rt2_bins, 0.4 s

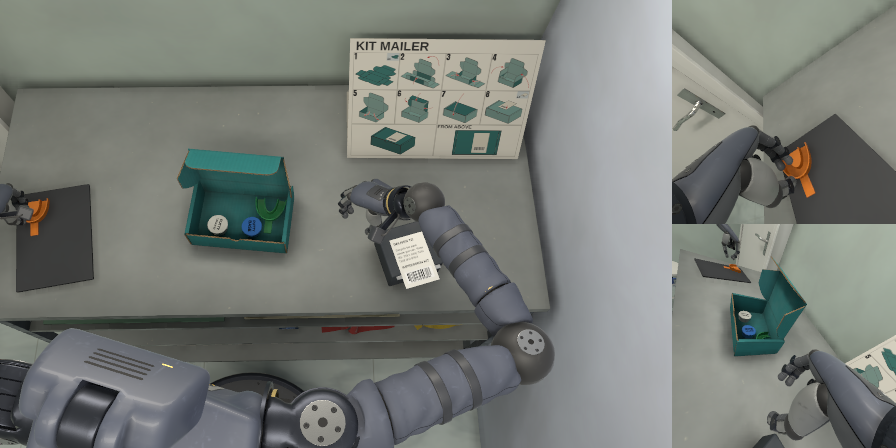R 510 -254 140, -14 11 -98, 63 77 0, 45, tips 15 17 125, 24 77 125, 7 77 125, -10 40 66, -21 39 59. L 478 493 76, 0 0 -100, -95 -30 0, 15, tips 15 -32 124, 24 -62 125, 7 -62 125, -10 -40 66, -22 -39 60. Base. Camera 40 -238 1314, 36 2 -93, 9 -100 1

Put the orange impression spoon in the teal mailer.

0 128 128 128 128 128 128 136 128 128 128 128 128 128 128 128 128 128 128 128 128 128 128 128 128 118 128 128 126 215 128 128 128 128 128 128 128 128 128 128 128 128 128 128 128 128 128 128
